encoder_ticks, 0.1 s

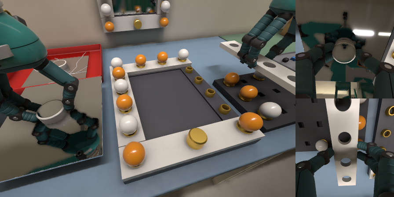R joints 55 76 -47 113 -99 88 132, 415 -317 99, 0 -1 -100, -11 99 -1, 41, tips 0 -29 145, 12 30 146, -12 30 146. L joints 80 57 -79 122 -103 79 -1, 364 141 64, 0 0 -100, 11 -99 0, 39, tips 0 28 145, 12 -27 146, -12 -28 146. Torso joints 470. Base. Head -9 46. Camera 187 -13 242, 69 -11 -72, -16 -99 0
2676,2910,1516,3337,924,3045,3552,41,0,-29,145,12,30,146,-12,30,146,2961,2700,1145,3439,874,2944,2042,39,0,28,145,12,-27,146,-12,-28,146,470,0,0,2048,1944,2569

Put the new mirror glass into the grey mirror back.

2674,2910,1516,3336,924,3044,3550,26,0,1,133,12,3,137,-12,3,137,3008,2679,1183,3451,929,2977,2075,24,0,-3,132,12,-2,138,-12,-2,138,470,0,0,2048,1944,2569
